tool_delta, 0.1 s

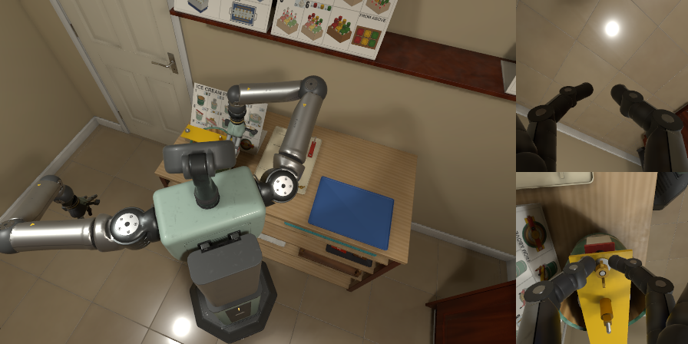R -65 1070 822, -2 100 -8, -35 -8 -93, 13, tips 0 -16 145, 23 102 130, 0 15 147, -23 102 130. L -758 1275 532, -1 100 0, 19 1 -98, 19, tips 0 19 145, 23 -102 129, 0 -17 147, -23 -103 129. Base. Camera 1327, 2 85 53, 100 -3 0

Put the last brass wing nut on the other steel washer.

R499500490500500500501t500500500i500501499m500500500 L500500500500500500501t500500500i500500501m500500500r500499499 B500500500
